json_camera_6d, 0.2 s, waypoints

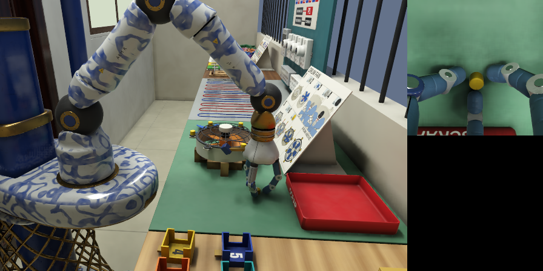R 147 143 823, -1 93 38, 55 -31 77, 26, tips 0 -20 146, 20 11 146, -18 10 146. Base. Camera 1256, 1 -93 -38
{"arm": {"position": [0.147, 0.143, 0.823], "rotation": [-0.835, -0.215, 0.507, 0.551, -0.312, 0.774], "gripper": 0.026, "thumb": [0.000, -0.020, 0.146], "index": [0.020, 0.011, 0.146], "middle": [-0.018, 0.010, 0.146]}, "base": [0.000, 0.000, 0.000]}

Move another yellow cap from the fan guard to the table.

{"arm": {"position": [0.149, 0.084, 0.810], "rotation": [-0.834, -0.216, 0.507, 0.551, -0.307, 0.776], "gripper": 0.021, "thumb": [0.000, -0.018, 0.146], "index": [0.016, 0.010, 0.146], "middle": [-0.016, 0.009, 0.146]}, "base": [0.000, 0.000, 0.000]}
